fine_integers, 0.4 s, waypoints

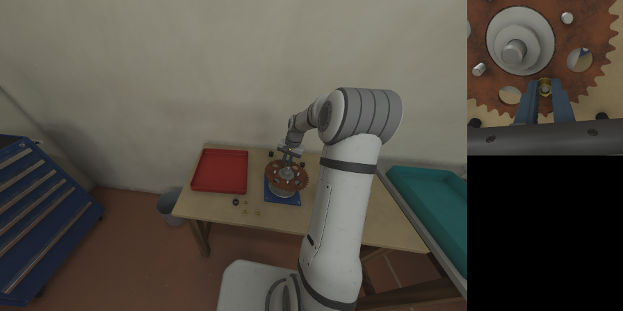R 603 2 149, 0 0 -100, 39 92 0, 14. Base. Head 10 42. Camera 6 165 703, 73 13 -67, 18 -98 0
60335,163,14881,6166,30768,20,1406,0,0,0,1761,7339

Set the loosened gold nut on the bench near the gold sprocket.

60350,144,15162,2909,31265,-6,5,-4,0,0,1738,7323
